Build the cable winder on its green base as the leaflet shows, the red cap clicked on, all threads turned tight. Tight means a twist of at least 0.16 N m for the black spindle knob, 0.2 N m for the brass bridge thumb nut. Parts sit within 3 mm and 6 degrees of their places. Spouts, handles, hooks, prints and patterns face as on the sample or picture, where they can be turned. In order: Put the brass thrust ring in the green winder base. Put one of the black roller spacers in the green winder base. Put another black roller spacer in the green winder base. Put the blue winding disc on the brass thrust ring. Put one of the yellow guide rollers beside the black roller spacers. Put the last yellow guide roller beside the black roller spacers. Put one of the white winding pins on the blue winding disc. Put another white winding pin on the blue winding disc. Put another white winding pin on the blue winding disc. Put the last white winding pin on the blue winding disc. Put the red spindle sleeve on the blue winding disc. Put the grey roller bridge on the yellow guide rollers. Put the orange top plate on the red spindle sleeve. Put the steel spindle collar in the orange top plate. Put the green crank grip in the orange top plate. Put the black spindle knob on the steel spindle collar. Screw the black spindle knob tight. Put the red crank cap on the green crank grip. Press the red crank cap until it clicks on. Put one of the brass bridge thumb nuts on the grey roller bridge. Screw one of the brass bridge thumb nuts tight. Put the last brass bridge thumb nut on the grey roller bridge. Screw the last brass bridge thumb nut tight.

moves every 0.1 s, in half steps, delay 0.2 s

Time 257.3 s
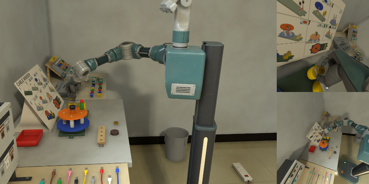C518 R407627598500600500432500573024t516519625i515572626m507544566r490542559l478541553e487561632

Rm499500505r500500504
Rr500500502l500500502
Rr500500502
hold
Rr500499502l500500502
hold
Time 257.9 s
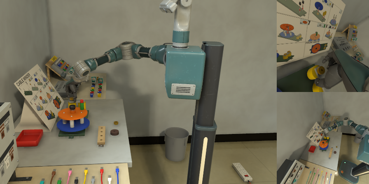C518 R407627598500600500432500573036t515512625i515581626m506543574r490541565l478540559e487561632

R503498496
R505498493l501499501
R510498489
R512498486
R512500486
R512500486e500494500
R512498488
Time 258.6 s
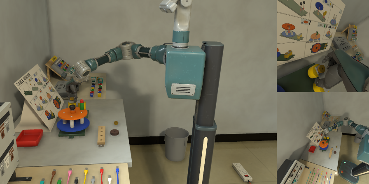C518 R408627596500600500432500573036t515512625i515581626m506543574r490540566l479539560e487561632

R510498487
R519498493
R538498500
R545496497i500497500
R536498479i500494500
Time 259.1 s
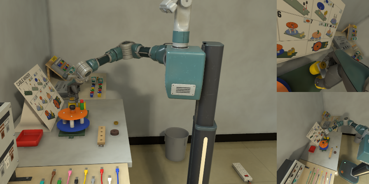C518 R411627595500600500432500573037t515512625i515585626m506543574r490540566l479539560e489560633

R508498461i500494500
R479500452t499501500
R461498462i502496500
R448500480i502501500e478500472
R463502515i501505500e498496498
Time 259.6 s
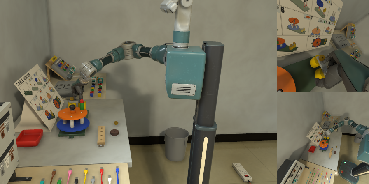C518 R416627589500600500433500574032t515512625i514575625m506543574r490540566l479539560e486561630

R496500538i500504500e517496521
R526496541e531496537
R544496531i499502500e533496538
R549500512i498498500e522498526
R538498480i498493500
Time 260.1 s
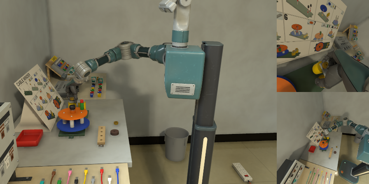C518 R411627593500600500432500573037t515513625i517586626m506543574r490540566l479539560e488560633

R508498459i499495500
R477498452
R461500466i501497500
R450500482i501502500
R465504515i501506501
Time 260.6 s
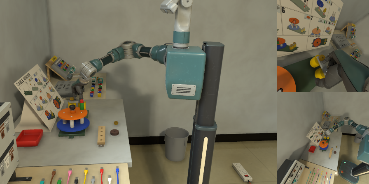C518 R416627589500600500433500574031t515512625i514575625m506543574r490540566l479539560e486560630

R496500538
R526496541i500503500
R546496531e534492540
R549500512i498497499
R535500481i499493500
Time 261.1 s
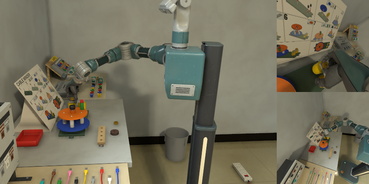C518 R411627593500600500432500573037t515513625i517587626m506543574r490540566l479539560e489560633

R506500458
R479500452i500498500
R461500464
R449498478
R455500505i502506501
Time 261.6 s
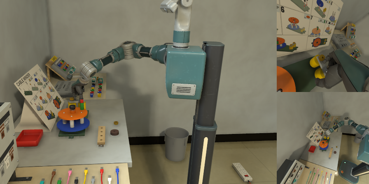C518 R416627590501600501434500575031t514512625i514574625m506543574r490540566l479539560e486561630

R488502537i501508501e519494523
R523498544i500503500e527492535
R547494534e536492542
R549498508i498497500
R536496477i498493500
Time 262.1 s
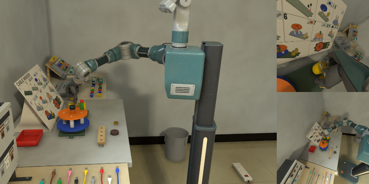C518 R411627594500600500432500573037t515513625i517586625m506543574r490540566l479539560e488560633

R506500458
R477500454500500500500i500498500
R461500466
R450500482
R465502515i501507501
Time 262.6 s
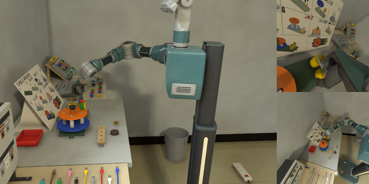C518 R416627589500600500433500574031t515512625i514575625m506543574r490540566l479539560e486561630

R496498540i501504500e513492518
R514496539i500501500
R515496523
hold
hold
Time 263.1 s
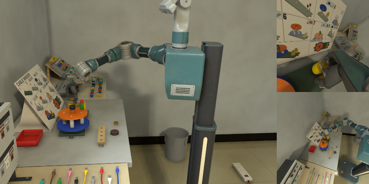C518 R410627593500600500432500573036t515513625i517584626m506543574r490540566l479539560e487560632

Ri499496500
R507498495i499495500
R524498502i499494499
R540498504i499493499
R540498490
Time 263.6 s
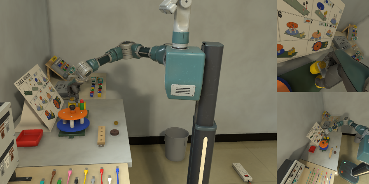C518 R411627594500600500432500573036t515513625i515585626m506543574r490540566l479539560e488560633

R523498467i501492500
R493500454i501500501
R468502457
R455500475i502504501
R459502502i501507501
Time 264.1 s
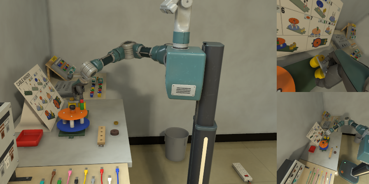C518 R416627590500600500432500574032t515512625i514575625m506543574r490540566l479539560e486560631

R483500530i500505500e505494507
R512498540i500502500
R535496536
R549498522
R544498493i498494499
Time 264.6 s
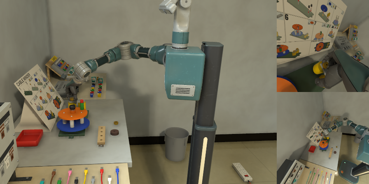C518 R410627593500600500432500573036t515513625i517585626m506543574r490540566l479539560e488560632

R523498467i499492499
R491500454
R468500457i500498500
R456500471i502500501
R454500499i501506501
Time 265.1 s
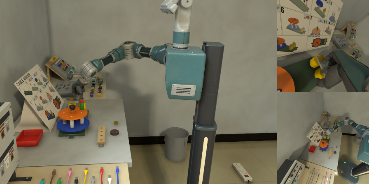C518 R417627591500600501433500574032t515512625i514577624m506543574r490540566l479539560e487561631

R481502529i501506501e505494507
R512496542
R537496536i500501500
R549498524
R544498493i498494500
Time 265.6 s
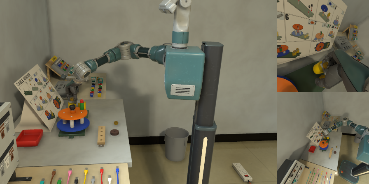C518 R410627592500600500432500573036t515513625i517585626m506543574r490540566l479539560e488560632

R523498467i499493500
R491500454
R468500457
R454500471i502500500
R449500492i502505500
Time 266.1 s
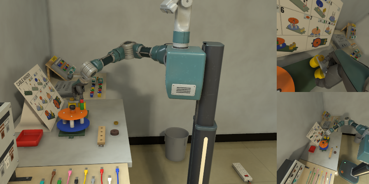C518 R416627590500600501434500575032t515512625i514576625m506543574r490540566l479539560e487561631

R478502527i501507500e505494507
R510498542
R527494537i500501500
R529498521
R530498503i498495500
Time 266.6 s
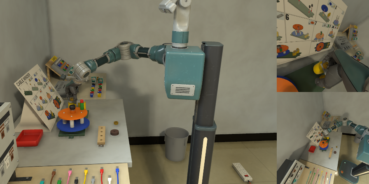C518 R410627592500600500432500573036t515513625i517584625m506543574r490540566l479539560e487560632

R530500490
R532500479i499493501
R527500468
R512500459i501494500
R494500459i501499500
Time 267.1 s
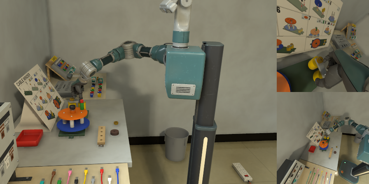C518 R417627593500600500432500574035t515512625i514582626m506543574r490540566l479539560e490560634

R477500468i500502500
R466498483i500503500e480498475
R464498500e483496479
R469498515
R482500527
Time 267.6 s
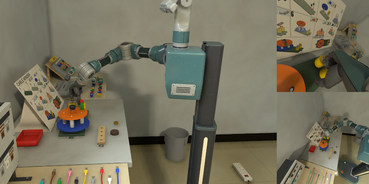C518 R413627586500600500432500573034t515513625i515581626m506543574r490540566l479539560e484560628

R491496529
R506498529
R514500525
R514500516
hold
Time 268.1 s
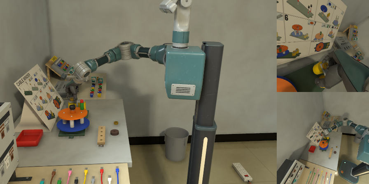C518 R409627592500600500432500573035t515513625i516582626m506543574r490540566l479539560e487560631

hold
Ri499496500
hold
R509500497i499495499
R518500503i500494499
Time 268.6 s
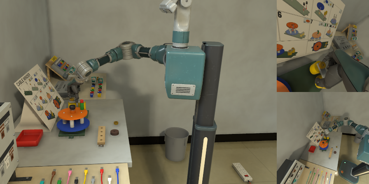C518 R410627594500600500432500573036t515513625i515584626m506543574r490540566l479539560e487560632

R528500502
R531498495i501493500
R531498483
R531498472i501492500e500498500
R522500463e493494493
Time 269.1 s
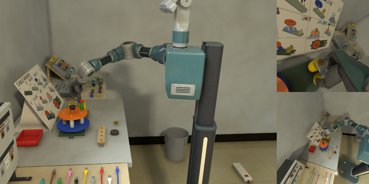C518 R415627595500600500432500574036t515512625i514584625m506543574r490540566l479539560e490560635

R507498457i502495500
R486500461i500502501
R469498475i500504501
R463498492i500504500
R466498509
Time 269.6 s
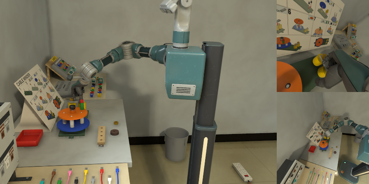C518 R416627586500600500432500573033t515513625i515578625m506543574r490540566l479539560e485560630

R474498522
R487498528
R497498530
R510500528i499502500
R518500527i498505501
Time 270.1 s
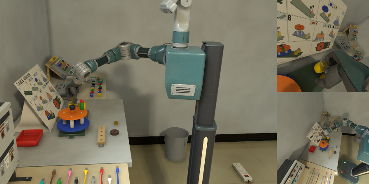C518 R409627590500600500432500573033t515513625i516578625m506543574r490540566l479539560e485561629

R527500522
R534500513i497501500
R533498497i498497500e510494512
R531498483
R528498474i499496500
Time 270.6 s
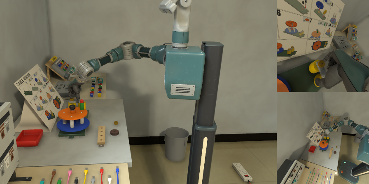C518 R414627595500600500432500573036t515513625i514585626m506543574r490540566l479539560e490560635

R519500467i500496499
R504500460i501497499
R486500461
R470500473i501501500
R463498492
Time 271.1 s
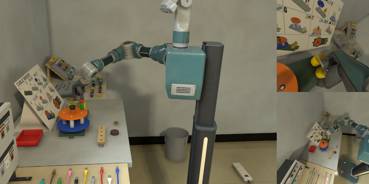C518 R418627588500600500432500573034t515512625i514580625m506543574r490540566l479539560e487561631

R466498511
R474498522e500492500
R487498528e505494507
R498496528
R510498528
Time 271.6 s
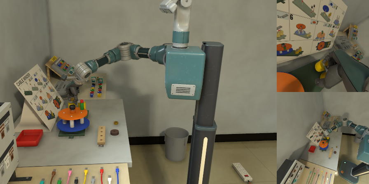C518 R409627589500600500432500573034t515513625i515581625m506543574r490540566l479539560e485560629

R514498525i498504501
R513500520i497506501
Ri497507500
hold
Ri496507499
